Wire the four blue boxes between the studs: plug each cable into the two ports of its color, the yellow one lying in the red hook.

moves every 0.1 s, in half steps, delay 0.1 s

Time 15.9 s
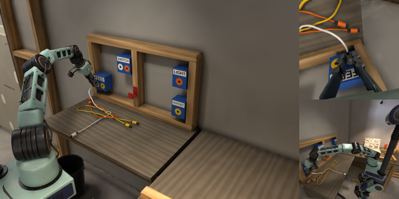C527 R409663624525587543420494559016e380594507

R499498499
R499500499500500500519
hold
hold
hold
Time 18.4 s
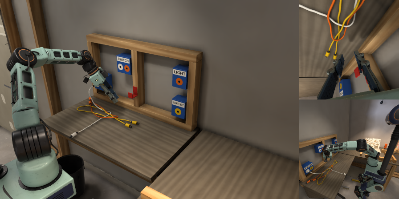C527 R449665574551586500502498600035e370585499

R560522442497538500500
R556530446497536500500
R550536454499534499500
R541544465499530499500
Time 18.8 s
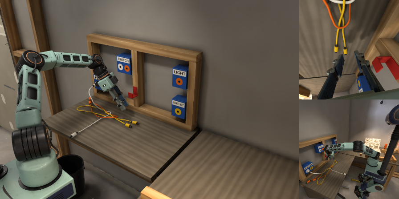C527 R462671561550585485530500595035e376589504

R531546477497524500500
R519542488497516500500
R510532493500512500500
R504516499
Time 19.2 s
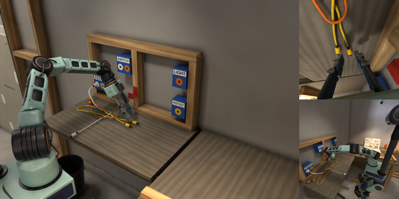C527 R468681557546585475546501589035e382598510

hold
hold
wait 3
R501498501
hold
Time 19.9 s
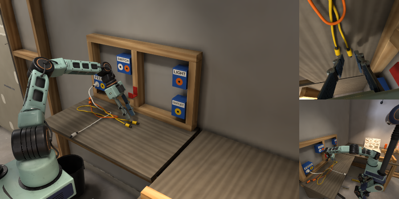C527 R469681557546585475547501588035e382598510

hold
hold
R509514498e500514506
R514528495
R517532492
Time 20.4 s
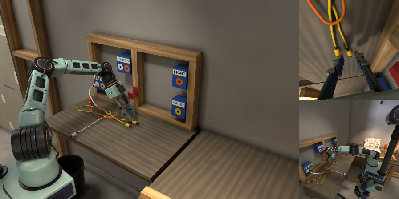C527 R470683557546585475547501588035e383601511

R514530492
R513524493
R509518495
R506508497
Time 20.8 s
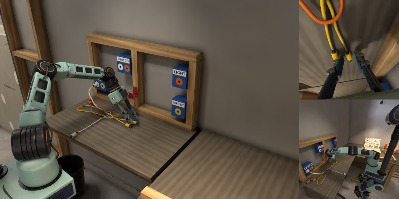C527 R473688556546585475547501588035e384602512

hold
hold
hold
R500500500500500500464
hold
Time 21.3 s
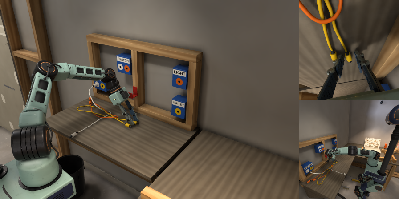C527 R474690555546585475547501588035e384603512

hold
hold
hold
hold
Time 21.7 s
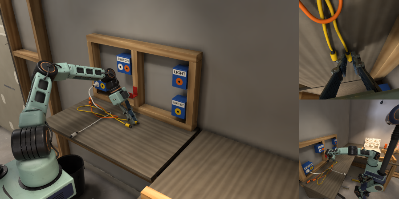C527 R474690555546585475547501588016e384603512

hold
hold
R506490495
R516472488
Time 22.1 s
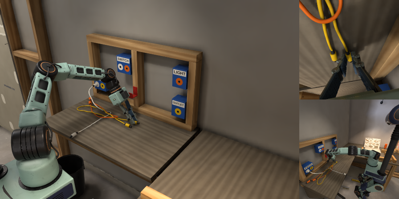C527 R474690555546585475547501588016e384603512

R536466475
R560474456
R579484444
R588490439
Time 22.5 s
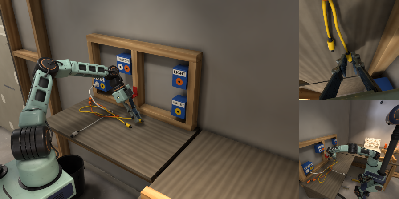C527 R482684550546585475547501588016e388598511

R589496437499500499500
R588498436499498499500
R579496441500490500500
R569496445500478500500e535468482
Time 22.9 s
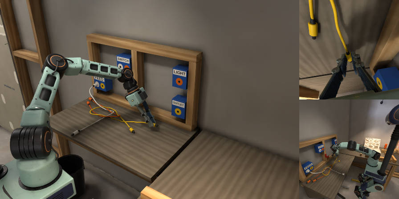C527 R501683537546585475546501589016e399594510

R559498454500468500500e529458476
R547498462500464500500e531450469
R541496465501462501500e537446461
R540498466501462501500
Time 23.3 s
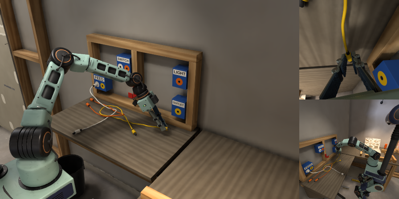C527 R515682527550585486526501596016e407585505

R540498466500462503500
R538496468500462503500
R538492468500462503500
R537486469500464503500
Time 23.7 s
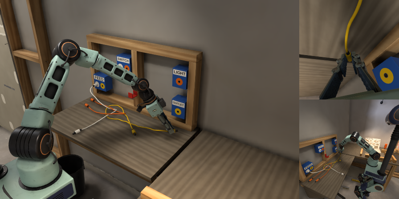C527 R523682520551586501497500600016e419574494

R524476478500464503500
R502466493500462503500
R484462506500462503500
R475468515500462503500
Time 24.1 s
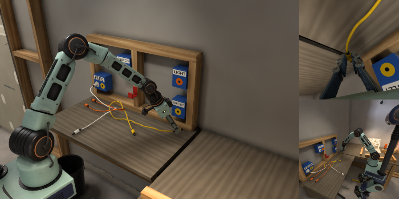C527 R528677516547587515470500595016e430564477

R474472519499462501500
R475474523499462501500
R479476530500464503500
R489478535500464503500
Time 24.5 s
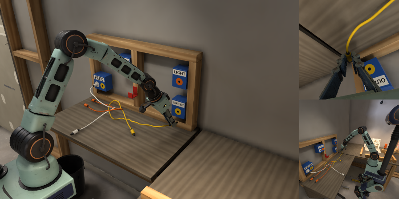C527 R523670520540587527444501583016e433558465

R500482535500466503500
R510488534500470503500
R516496529500476503500
R517500522500482500500
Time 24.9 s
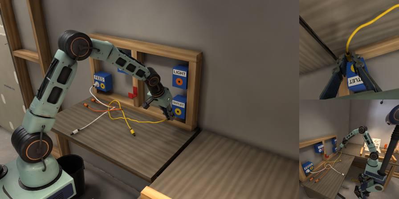C527 R522665528530588536423500564016e440559460

R514500515500488500500
hold
hold
hold
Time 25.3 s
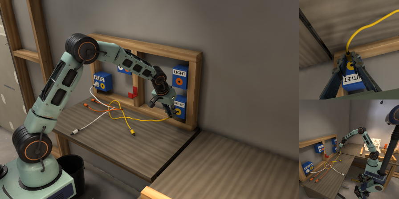C527 R524666531527589538419499559016e443561460

hold
R511500509497498500500
R522500515
R519502515499498501500
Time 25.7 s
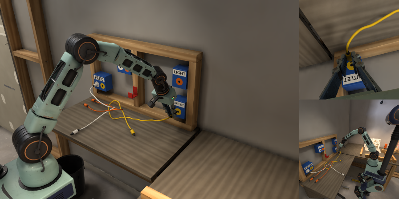C527 R525665532527589538419500558016e444561461

R512500513
R511498515
R513500518
R516500520
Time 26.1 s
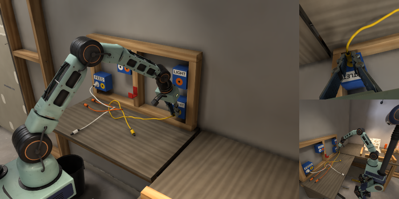C527 R528665535526589537418499558016e446564464

R519500526
R520498528
R523498534
R520498531
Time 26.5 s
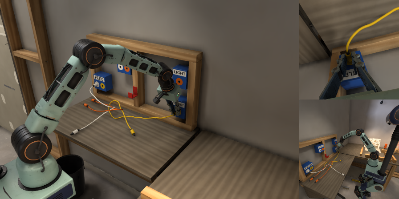C527 R530665537524590536418499558016e448567466

hold
hold
R513500518
R511502509
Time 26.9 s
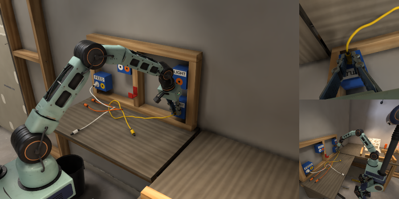C527 R530665538524591535418499558016e448568467

R504502502
R500502497
R499502496
hold
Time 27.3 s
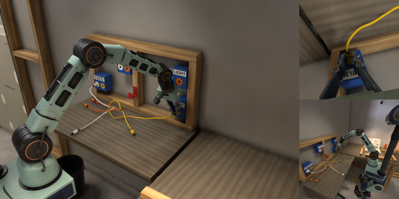C527 R530665538526589537418500558016e447566465

hold
R500500497500500500519
hold
hold
hold
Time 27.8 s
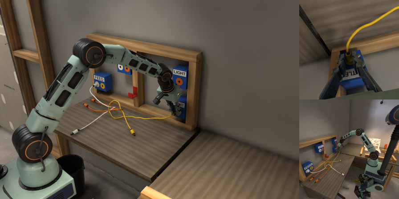C527 R530665537526589537418500558023e447566465

hold
hold
R495492494
R484474485
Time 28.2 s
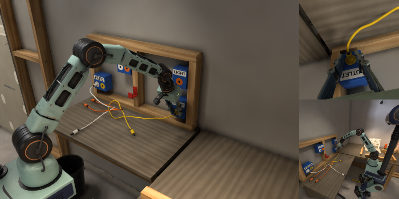C527 R530665537526589537418500558035e447566465

R461464487500496500500
R432466503501488499500
R413480523501484499500
R406494537500480500500
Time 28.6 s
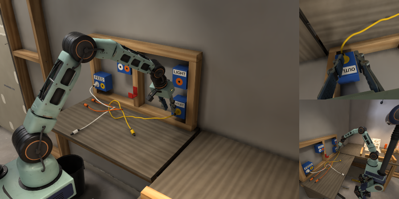C527 R519659536525588540415500553035e441560460

R406506548500478500500
R406510551503478500500
R409508551503478500500
R407510553503478500500
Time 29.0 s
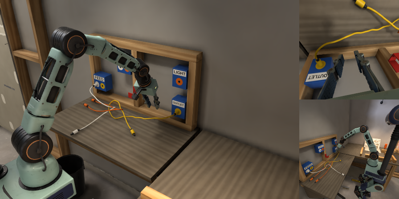C527 R498660546519588544408500539035e434555459

R407510553503478500500
R406510551503478500500
R409510551503478500500
R407510553503478500500
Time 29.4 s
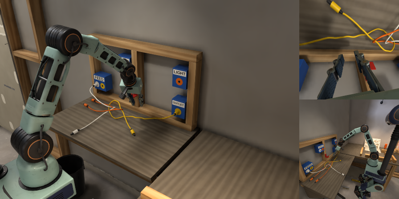C527 R477662556511587548403500523035e429554460

R407510553503478500500
R409510551503478500500
R407510553501478501500
R407510553503478500500e485508528
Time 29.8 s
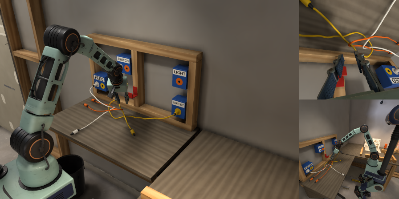C527 R457664567503586551400500507035e427554464

R407510553503478500500
R409510551503478500500
R407508553504478502500
R407510553504478502500
